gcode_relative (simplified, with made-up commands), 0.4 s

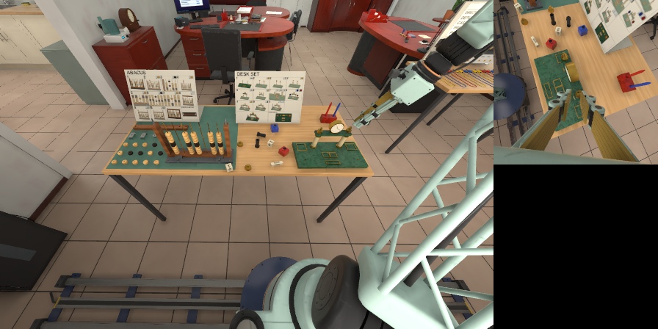R 690 -309 973, 17 32 -93, 89 -46 1, 25. Base. Camera 55 211 1447, 62 1 -79, 1 -100 0

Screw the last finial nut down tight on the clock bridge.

G91 G1 X12.8 Y7.0 Z4.8 A-9.5 B4.9 C13.8 S25.2
